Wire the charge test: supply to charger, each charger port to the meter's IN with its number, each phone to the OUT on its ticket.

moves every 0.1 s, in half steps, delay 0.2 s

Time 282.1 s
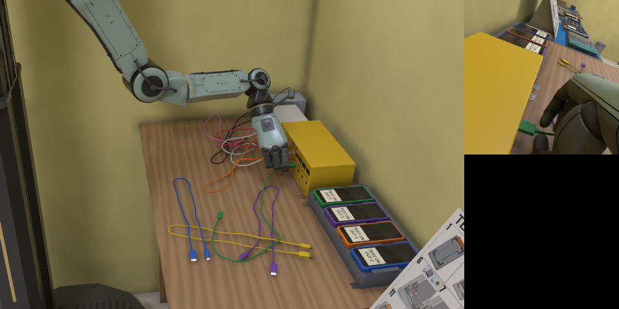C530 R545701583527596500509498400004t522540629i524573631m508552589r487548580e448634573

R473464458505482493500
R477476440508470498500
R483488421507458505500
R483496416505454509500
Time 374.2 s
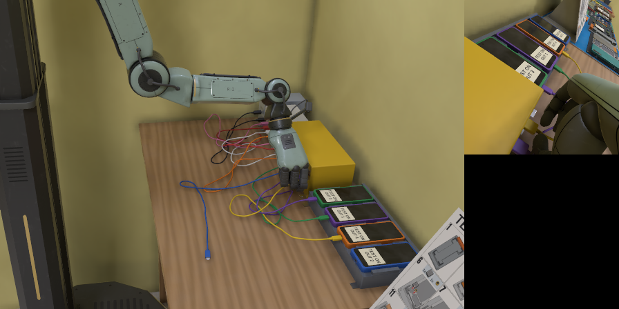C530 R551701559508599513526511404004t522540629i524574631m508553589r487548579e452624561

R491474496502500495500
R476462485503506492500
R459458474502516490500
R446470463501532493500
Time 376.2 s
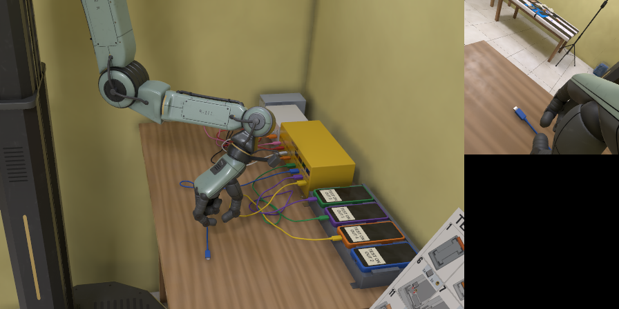C530 R499697505509599492406505465003t523541629i524573631m508553589r487548579e439627550

R487526489497512504500
R494520497498506501500
hold
hold
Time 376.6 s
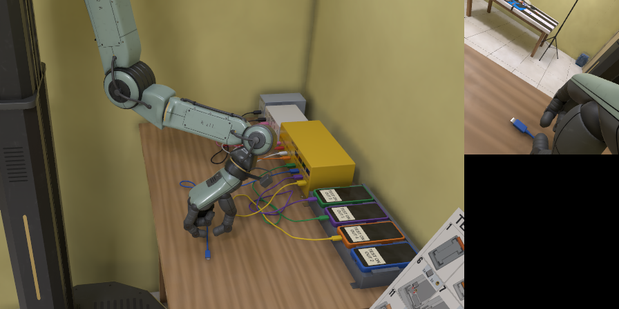C530 R494703501504599490402502479003t523541629i524573631m508553589r487548579e443626548

hold
R499512494
R496524488
R494528489
R496528493
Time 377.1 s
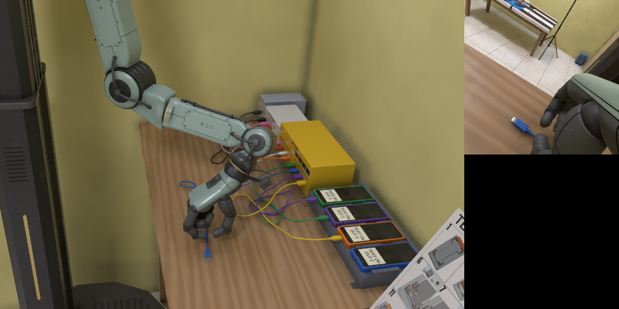C530 R494705500504599490402502479003t523541629i524573631m508553589r487548579e444626547

R498522496
R499514498
R498508501
hold
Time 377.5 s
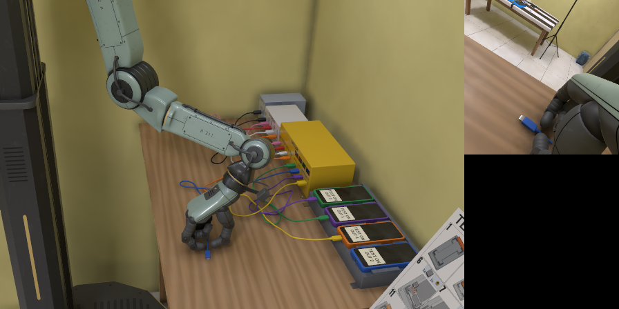C530 R494710498504599490402502479003t523541629i524573631m508553589r487548579e445626546

R500500500
Rt500501500i500498500
Rt500504500i501495500
hold
Rt500504500i501495500
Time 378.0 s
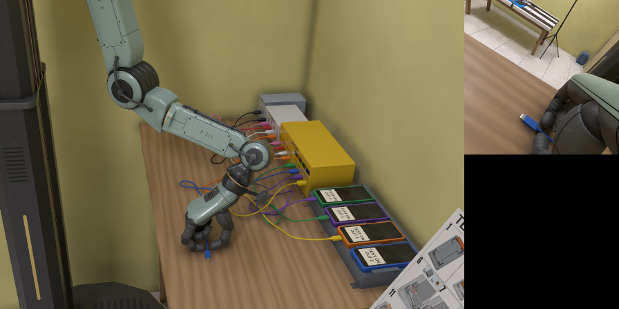C530 R493711498504599490402502479002t523541629i524572630m508553589r487548579e445626546

Rt499503500i500495500
Rt500504500i500495500
Rt500504500i501495500
Rt500500499i500499500
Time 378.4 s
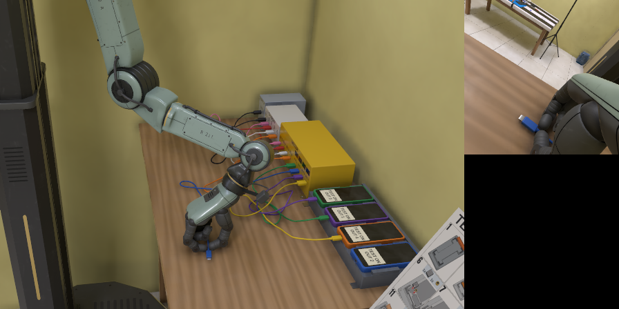C530 R493711498504599490402502479000t522546629i525565631m508553589r487548579e445626546

R500500500t501504498i501496498m500500499r500500499
R500492500i501495497m500500498r500500498
R500480500m500500497r500500497
R500466500t500505498
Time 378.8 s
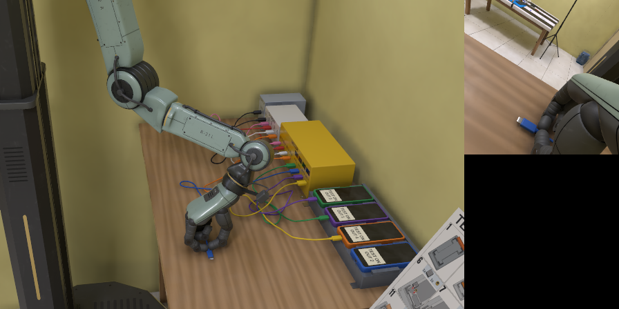C530 R493711498504599490402502479000t522546629i525564631m508553589r487548579e445626546

R498460501t500506497m500500498r500500498
R500466500i501494497m500500498
R500476500t501506497m500500498r500501498
R500488500t501507496i501493496m500500498
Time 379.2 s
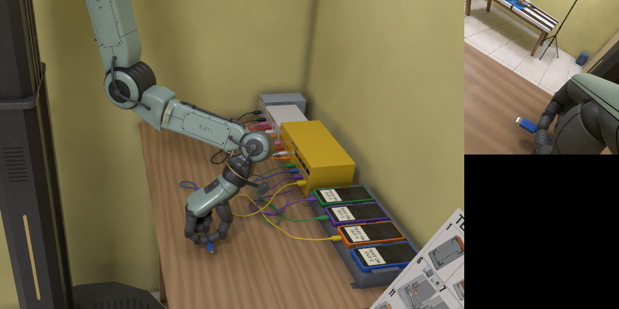C530 R493704499505599490402502479000t522547629i526564631m508553586r487548576e443626547

hold
Rt501509495i501492495m500500499r500500499
hold
R502498499500498500500
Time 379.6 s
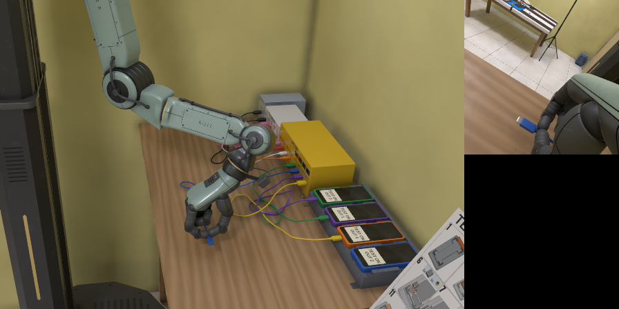C530 R493701498504599490402502479000t522547629i526563631m508553584r487549574e442627547

R512492496500492500500t502510494i502491494m500500499r500500499
R523484492499486498500
R537474489496476497500t502511494i502489494m500500498
R550466487496468497500
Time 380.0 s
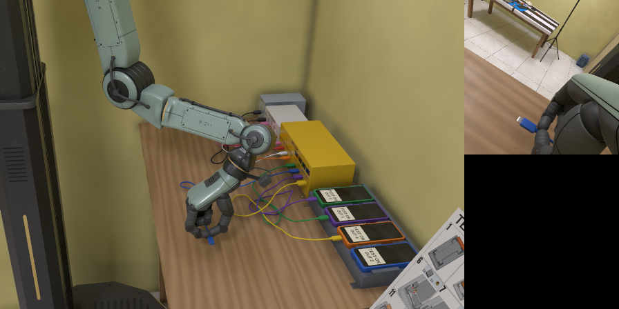C530 R494700498505599490403502477000t522547629i526563631m508553583r487549574e442626547

R561460484495462496500t501513493i498489493r500501499
R568458480495456494500
R568458480495456494500t503514492m500500499r500501498
R567460481497458495500t503514492i496490494
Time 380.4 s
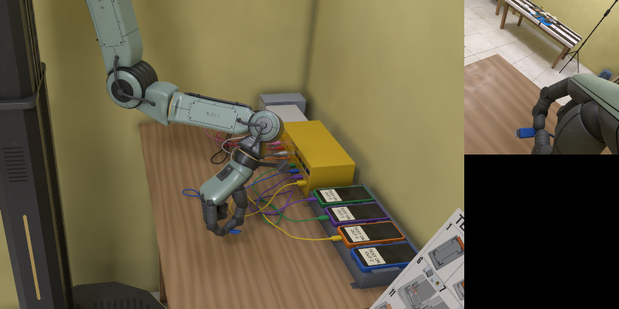C530 R505693495510599489411504455000t522547629i532560630m508553581r487550573e445626547

R560464482497462495500
R552468484497466495500t504515491i498488492m500500499r500500499
R541472488497472495500t505512493i501489493
R533478489499478494500t505509495i501492495r500500501
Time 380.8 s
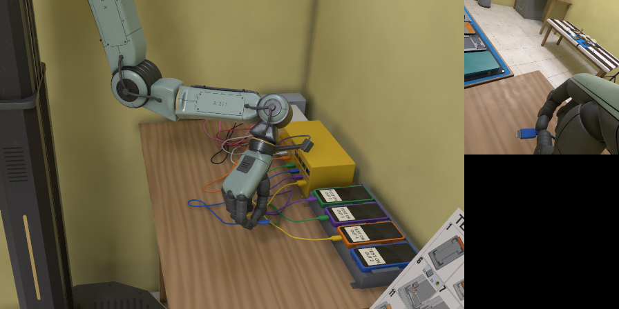C530 R522683490517598491432505426000t518548629i526562631m508553580r487551571e448625547

R526484493500484496500t505506497i501495497m500500501r500499502
R518488495499488498500t505505498i501496498m500500503r500499503
hold
R502500499499498498500m500500503r500499503
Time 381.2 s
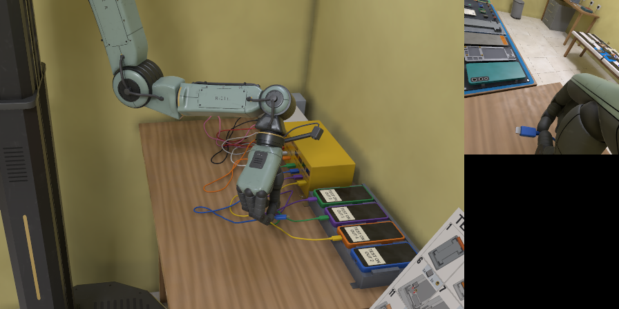C530 R528679488521598494444507417000t517548629i525562631m508553580r487550571e448625547

hold
Rr500500501
hold
R500510500e502510499
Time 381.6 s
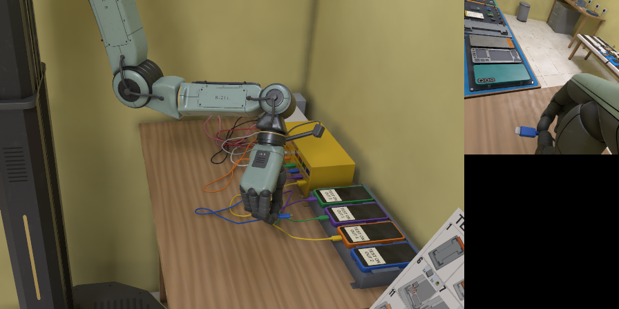C530 R530678488522597494447506416000t518548629i526562631m508553583r487549575e448625547

R500526500r500500499e502526499
R500540500e500538500
R500548500e500542500
R500548500e500542500
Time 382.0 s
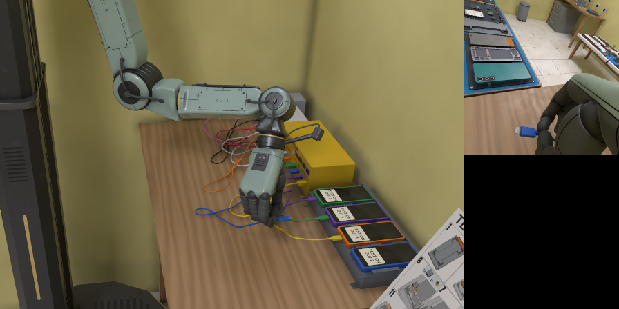C530 R529681488522597494447506416000t518548629i526562631m508553584r487549575e448628547

R500542500e500540500
R500528500e500540500
R500512500e502526499
hold
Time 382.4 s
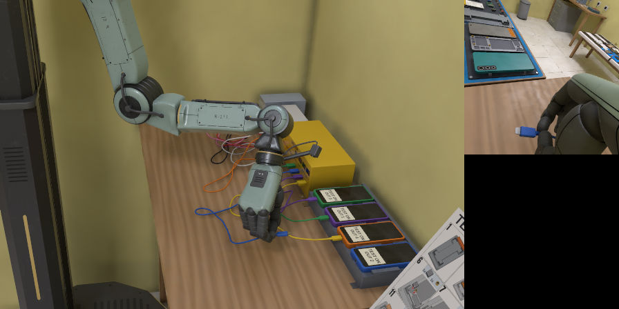C530 R529693488522597494447506416000t518548629i526562631m508553584r487549574e448639547

hold
hold
hold
R508490494500492500500
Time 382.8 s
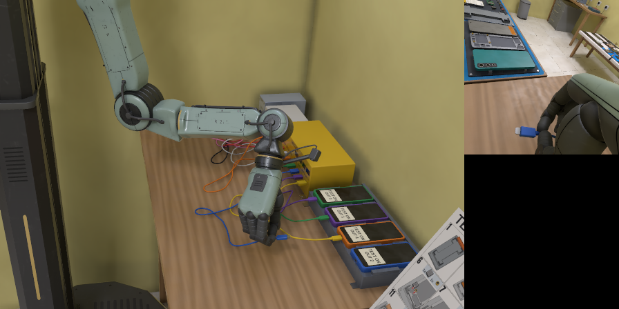C530 R530693488522597494447506416000t518548629i526562631m508553584r487549574e448640547

R519478485499484498500
R533466476500474496500
R542460469502466495500
R552456461501456493500
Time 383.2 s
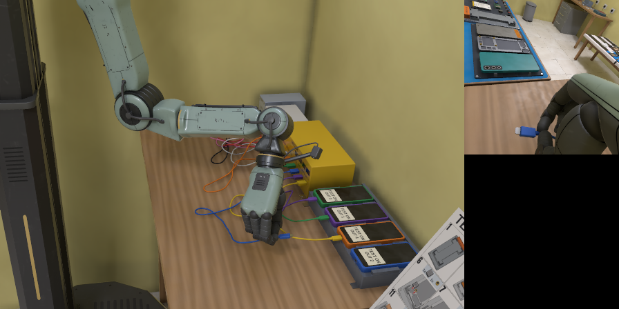C530 R532691486523597495452506413000t518548629i526562631m508553584r487549574e448640546

R560454455500450491500
R563456453501448493500
R566462454503448492500r500500501
R564480462503452492500
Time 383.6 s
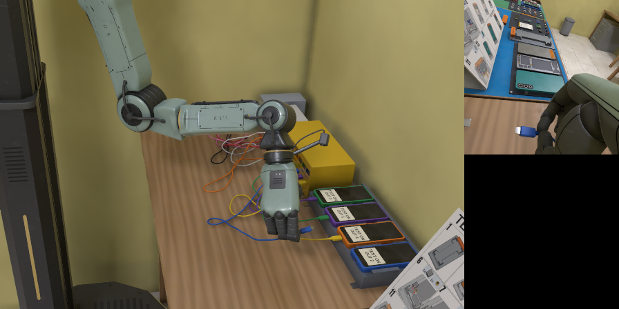C530 R545680477527596505488509401000t518548629i526562631m508553584r487549574e453638540

R558504474503458492500m500500501
R538548498502476495500r500500501
R517586520
R506596529
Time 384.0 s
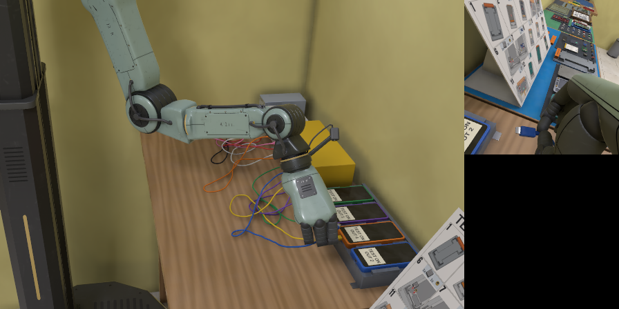C530 R558678470528594517522511403000t518548629i526562631m508553584r487549575e459635534

R508584528499500498500
R515568524
R521552518
R524532512
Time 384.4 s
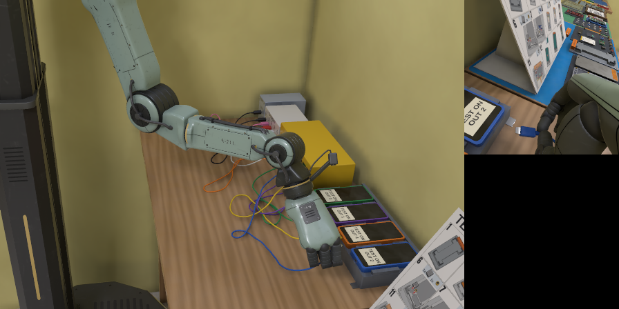C530 R561697476528594517523511403000t518548629i526562631m508553585r487549576e459636536

R520520508
R511508503
hold
hold
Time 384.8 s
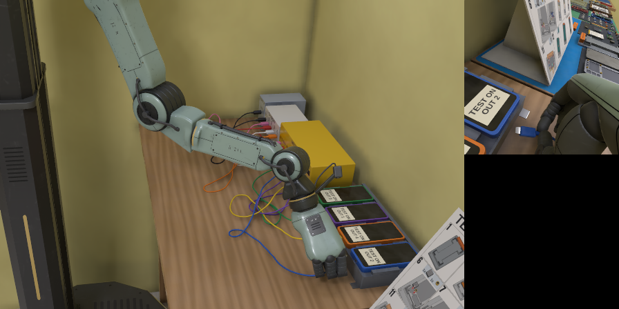C530 R566704478528594517523511403000t518548629i526562631m508553585r487549576e462634535

Rm500500499r500500499
hold
R501498502e498510501
Re498522501
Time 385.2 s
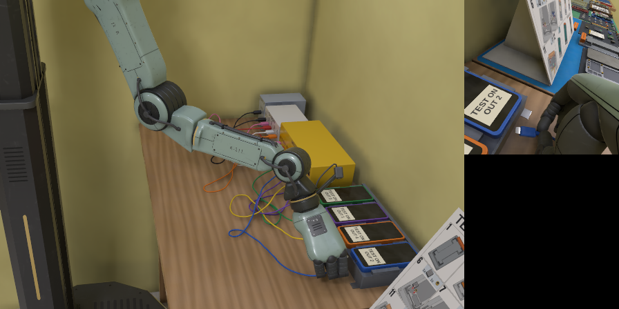C530 R566704478529594517523511403000t518548629i526562631m508553584r487549575e462634535

Re496528502
Re498532501
Re498536501
Re498540501
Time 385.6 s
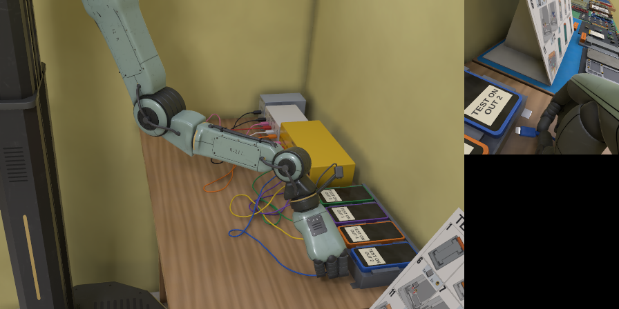C530 R566704478529594517523511403000t518548629i526562631m508553584r487549575e462638535

Re500540500
Re502538499
Re502536499
R500500500e502534499
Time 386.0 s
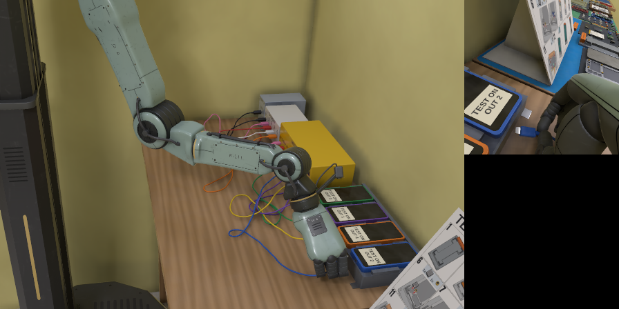C530 R566704478529594517523511403000t518548629i526562631m508553584r487549575e461646536

Re504530498
Re504524498
R500500500e504518498
R500502500e502510499
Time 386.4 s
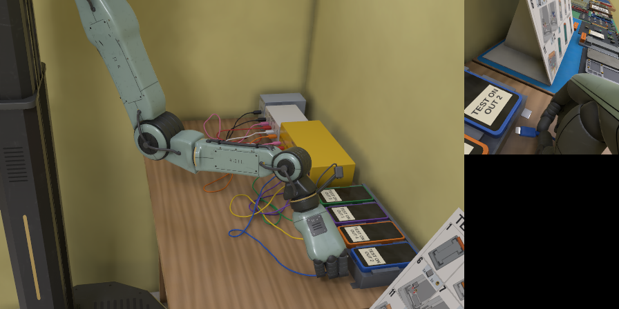C530 R566704478529594517523511403000t518548629i526562631m508553584r487549575e461655536

hold
hold
R499500498499506503500
R500498496498512505500
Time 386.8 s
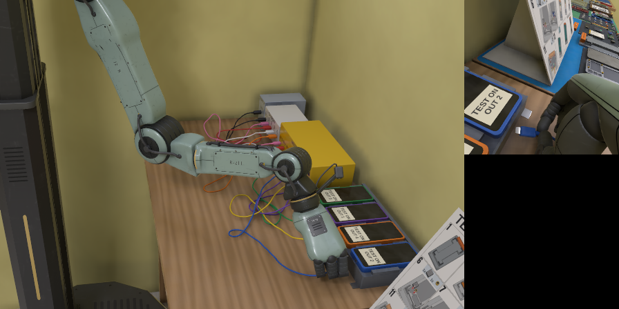C530 R566704478529594517523511403000t518548629i526562631m508553584r487549575e462657535

R503498496498518505500
R501500497497522508500
R503500496497522508500
R504498495499518507500
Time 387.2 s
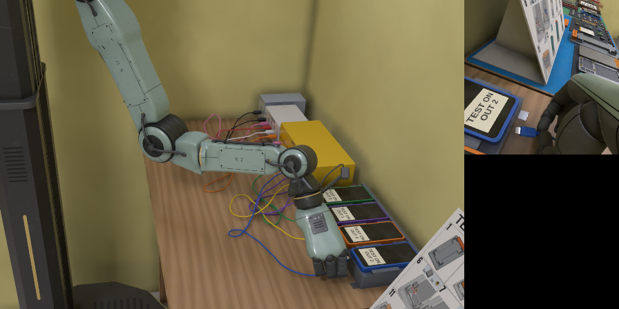C530 R566704477527595513512510401000t518548629i526562631m508553584r487549575e464656535

R503500496499514507500r500500499
R504498498500510504500
R500500500499504503500
hold
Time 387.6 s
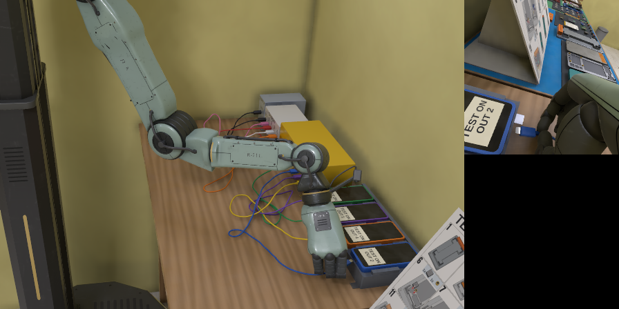C530 R566704476523597509498510401000t518548629i526562631m508553584r487549574e470652535

hold
hold
R502494504492506511500
R504488507483512523500
R505486509481514524500
